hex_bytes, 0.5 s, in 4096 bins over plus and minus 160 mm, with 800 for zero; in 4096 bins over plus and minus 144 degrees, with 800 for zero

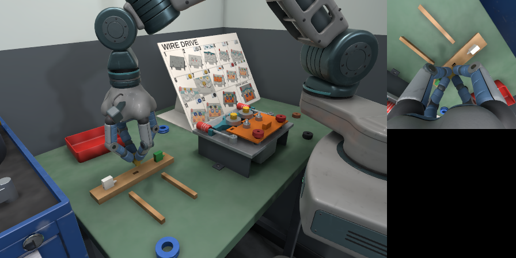R -136 293 464, 0 100 0, -72 0 69, 6, tips 0 -12 156, 17 0 157, 0 13 157, -18 0 157. Base. Camera 364, -1 45 89, 100 1 0

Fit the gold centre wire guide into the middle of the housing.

41D6624277FE802800FFF80080080080080080080080280F800800800800800800
